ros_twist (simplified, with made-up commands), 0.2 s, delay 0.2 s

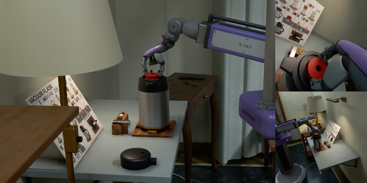R 432 467 256, 0 1 -100, 63 78 0, 52, tips 15 12 122, 24 79 123, 7 79 123, -8 29 71, -16 30 61. Base. Camera -1286 804 694, 95 -15 -28, -17 -99 -4

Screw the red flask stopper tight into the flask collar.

twist: {linear: {x: -0.001, y: -0.002, z: -0.001}, angular: {x: -0.01, y: 0.01, z: -1.82}}
gripper: {position: 0.037}
thumb: {thumb_x: 0.000, thumb_y: 0.000, thumb_z: 0.000}
index: {index_x: 0.000, index_y: 0.000, index_z: 0.000}
middle: {middle_x: 0.000, middle_y: 0.000, middle_z: 0.000}
ring: {ring_x: 0.000, ring_y: 0.001, ring_z: -0.005}
little: {little_x: -0.003, little_y: 0.005, little_z: -0.005}
cmd_vel: {linear: {x: 0.000, y: 0.000}, angular: {z: 0.00}}
